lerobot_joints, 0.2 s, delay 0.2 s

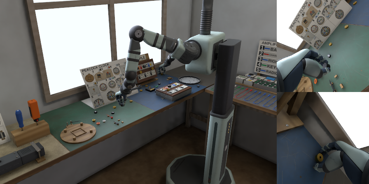R joints 75 30 11 27 -10 -15 -16, 634 -473 16, 1 1 -100, 98 -20 1, 36, tips 12 15 105, 20 64 106, 6 64 105, -9 34 56. L joints 125 33 -34 114 -42 16 -58, 410 398 110, 0 0 -100, -98 19 0, 11, tips 13 -27 104, 19 -49 105, 5 -51 105, -8 -36 47. Torso joints 815. Base. Camera -507 1459 800, 55 -74 -40, -81 -59 -2
{"right_j1.pos": 75.4, "right_j2.pos": 30.3, "right_j3.pos": 11.2, "right_j4.pos": 26.7, "right_j5.pos": -10.0, "right_j6.pos": -15.3, "right_j7.pos": -15.7, "right_grip.pos": 45, "right_thumb_x.pos": 12.1, "right_thumb_y.pos": 15.1, "right_thumb_z.pos": 104.7, "right_index_x.pos": 20.3, "right_index_y.pos": 63.9, "right_index_z.pos": 105.7, "right_middle_x.pos": 5.6, "right_middle_y.pos": 64.2, "right_middle_z.pos": 105.3, "right_ring_x.pos": -8.5, "right_ring_y.pos": 33.7, "right_ring_z.pos": 55.5, "left_j1.pos": 124.6, "left_j2.pos": 33.0, "left_j3.pos": -33.6, "left_j4.pos": 113.9, "left_j5.pos": -42.3, "left_j6.pos": 16.0, "left_j7.pos": -57.8, "left_grip.pos": 13, "left_thumb_x.pos": 12.7, "left_thumb_y.pos": -27.1, "left_thumb_z.pos": 103.8, "left_index_x.pos": 19.5, "left_index_y.pos": -49.4, "left_index_z.pos": 104.9, "left_middle_x.pos": 5.3, "left_middle_y.pos": -51.5, "left_middle_z.pos": 104.8, "left_ring_x.pos": -8.3, "left_ring_y.pos": -35.8, "left_ring_z.pos": 47.0, "t1.pos": 814.9, "forward.pos": 0.0, "left.pos": 0.0, "turn_left.pos": 0.0}

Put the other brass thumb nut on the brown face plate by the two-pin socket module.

{"right_j1.pos": 75.1, "right_j2.pos": 30.1, "right_j3.pos": 11.3, "right_j4.pos": 26.1, "right_j5.pos": -10.0, "right_j6.pos": -15.5, "right_j7.pos": -15.6, "right_grip.pos": 26, "right_thumb_x.pos": 12.2, "right_thumb_y.pos": 22.1, "right_thumb_z.pos": 104.8, "right_index_x.pos": 20.3, "right_index_y.pos": 54.5, "right_index_z.pos": 105.7, "right_middle_x.pos": 5.6, "right_middle_y.pos": 54.4, "right_middle_z.pos": 105.3, "right_ring_x.pos": -8.5, "right_ring_y.pos": 33.7, "right_ring_z.pos": 55.3, "left_j1.pos": 124.6, "left_j2.pos": 33.0, "left_j3.pos": -33.6, "left_j4.pos": 113.8, "left_j5.pos": -42.2, "left_j6.pos": 16.0, "left_j7.pos": -57.8, "left_grip.pos": 0, "left_thumb_x.pos": 14.3, "left_thumb_y.pos": -40.0, "left_thumb_z.pos": 99.8, "left_index_x.pos": 18.7, "left_index_y.pos": -43.1, "left_index_z.pos": 102.9, "left_middle_x.pos": 4.9, "left_middle_y.pos": -45.8, "left_middle_z.pos": 102.7, "left_ring_x.pos": -8.3, "left_ring_y.pos": -35.9, "left_ring_z.pos": 47.0, "t1.pos": 814.9, "forward.pos": 0.0, "left.pos": 0.1, "turn_left.pos": 0.0}
